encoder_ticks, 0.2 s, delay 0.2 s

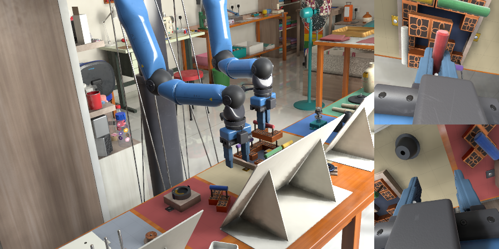R joints -9 12 82 1 -94 20, 508 -147 897, 0 1 -100, -19 -98 -1, 56. L joints -20 3 99 0 -102 21, 430 89 924, 0 0 -100, 1 -100 0, 15. Torso joints 817. Base. Camera 1310 -998 1501, -72 59 -37, 66 75 -10
1949,2187,2981,2056,978,2275,56,1823,2078,3174,2049,891,2281,15,817,0,0,2048

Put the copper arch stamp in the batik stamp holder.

2083,2186,2956,2047,1002,1724,56,1819,2080,3172,2048,892,2281,0,817,0,0,2048
